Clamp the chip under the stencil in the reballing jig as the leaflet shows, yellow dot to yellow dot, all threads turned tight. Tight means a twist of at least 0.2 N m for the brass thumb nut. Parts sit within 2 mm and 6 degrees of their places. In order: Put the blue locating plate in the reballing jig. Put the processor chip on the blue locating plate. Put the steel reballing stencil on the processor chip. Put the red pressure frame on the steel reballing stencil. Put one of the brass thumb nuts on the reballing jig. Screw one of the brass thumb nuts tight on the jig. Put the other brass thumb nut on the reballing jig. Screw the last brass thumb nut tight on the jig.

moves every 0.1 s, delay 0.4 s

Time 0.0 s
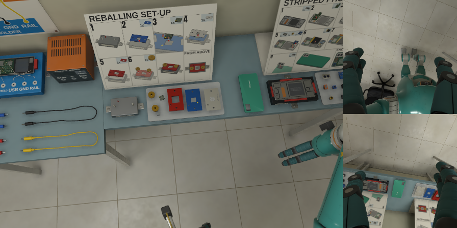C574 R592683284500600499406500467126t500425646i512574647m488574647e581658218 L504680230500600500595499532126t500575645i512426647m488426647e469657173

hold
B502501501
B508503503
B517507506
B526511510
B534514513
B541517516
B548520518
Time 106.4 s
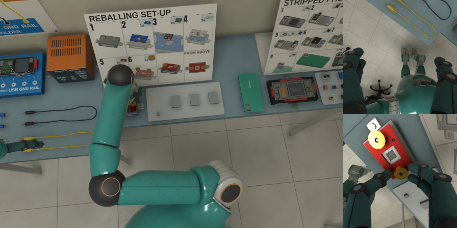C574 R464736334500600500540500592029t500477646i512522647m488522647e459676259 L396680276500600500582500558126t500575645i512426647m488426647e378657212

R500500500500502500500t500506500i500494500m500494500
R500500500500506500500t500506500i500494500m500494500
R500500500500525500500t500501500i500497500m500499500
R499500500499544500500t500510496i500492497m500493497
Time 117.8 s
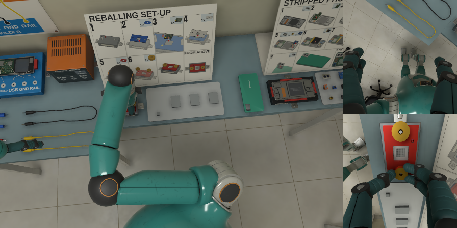C574 R464736334500600500486500599015t500484645i512515647m488516646e458679259 L396680276500600500582499558126t500575645i512426647m488426647e378657212

R501500501500447499500
R501500501501445499500t500499500i500503500e500501501
R500500501501444500500t500499500e499503501
R500500501500444500500t500499500m500501500
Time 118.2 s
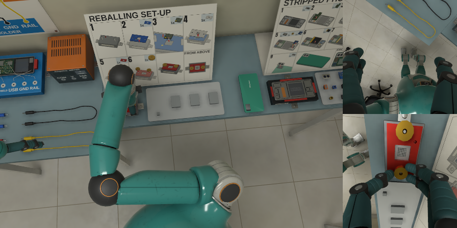C574 R464736334500600500470500595022t500480645i512518647m488519646e458679259 L396680276500600500582499558126t500575645i512426647m488426647e378657212

R500500501500445500500t500498501e499502502
R500500501501445500500
R500500501501445500500e499503501
R500500501501444499500
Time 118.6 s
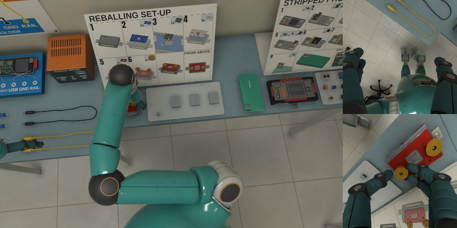C574 R464736335500600500411500545026t500479645i512522647m488521646e458679260 L396680276500600500582500558126t500575645i512426647m488426647e378657212

R499501501501445499500e499503500
R499500501500445500500
R499500501500445500500
R499499500501445500500e499503499
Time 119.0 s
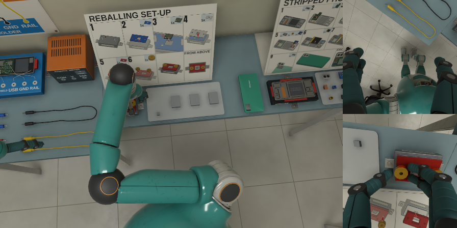C574 R464736335499600500406499466029t500477646i512522647m488522646e458679260 L396680276500600500582500558126t500575645i512426647m488426647e378657212

R499500500501445500500
R498500500501445499500
R498500500501444499500e500500500
R499500499500444500500
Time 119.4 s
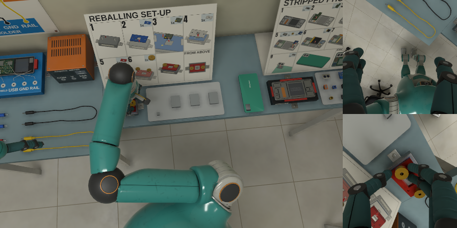C574 R464736336500600500461499408029t500477646i512522647m488522646e458679261 L396680276500600500582499558126t500575645i512426647m488426647e378657212

R499500499500445500500
R499500499501444500500e500501499
R500500499501445500500
R500500499500445500500
